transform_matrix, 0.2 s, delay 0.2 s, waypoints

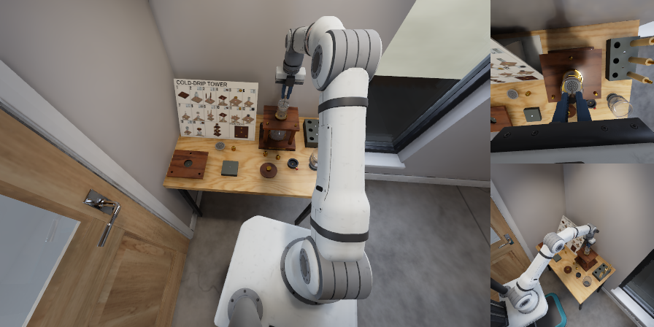R 699 185 289, 0 0 -100, 19 -98 0, 12. Camera -11 169 844, 50 14 -85, 27 -96 0
matrix: 0.981 0.193 -0.002 0.699 0.193 -0.981 -0.003 0.185 -0.003 0.002 -1.000 0.289; gripper: 0.012

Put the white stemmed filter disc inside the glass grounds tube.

matrix: 0.981 0.193 0.000 0.699 0.193 -0.981 -0.002 0.185 0.000 0.002 -1.000 0.248; gripper: 0.010
